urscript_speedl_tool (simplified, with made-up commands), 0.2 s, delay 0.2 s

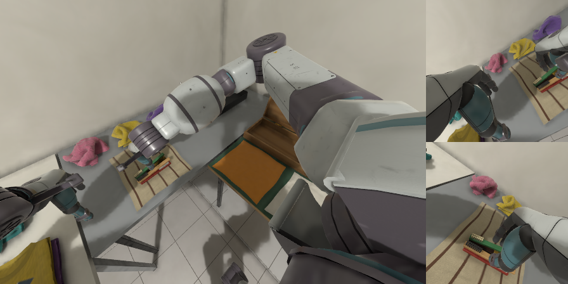R -282 518 343, -1 100 0, -73 -1 69, 28, tips 22 34 153, 30 82 155, 6 83 155. L -381 418 148, 0 100 1, 70 1 -71, 90, tips 22 -3 153, 30 -113 155, 6 -113 154. Base. Head -45 48. Camera 1408, 0 74 67, 100 0 0

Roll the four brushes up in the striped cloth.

right: speedl(in_tool([-0.029, -0.020, 0.003, -0.01, 0.00, 0.05]), a=5)
right: rq_move(194)
right: set_thumb([0.000, 0.000, 0.000])
right: set_index([0.000, 0.000, 0.000])
right: set_middle([0.000, 0.000, 0.000])
left: speedl(in_tool([0.050, 0.000, 0.050, 0.00, 0.00, 0.00]), a=5)
left: rq_move(132)
left: set_thumb([-0.002, -0.028, 0.000])
left: set_index([0.000, 0.039, 0.000])
left: set_middle([0.000, 0.036, 0.000])
set_base([0.000, 0.000, 0.00])
set_head([0.00, 0.00])
